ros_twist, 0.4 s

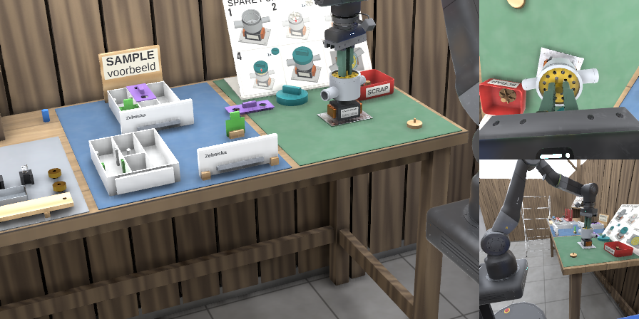R 592 115 134, 0 0 -100, -33 94 0, 12. Base. Camera -1159 1039 850, 85 -30 -44, -35 -93 -5

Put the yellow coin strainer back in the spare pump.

twist: {linear: {x: 0.000, y: 0.001, z: -0.020}, angular: {x: 0.00, y: 0.00, z: 0.00}}
gripper: {position: 0.000}
cmd_vel: {linear: {x: 0.000, y: 0.000}, angular: {z: 0.000}}
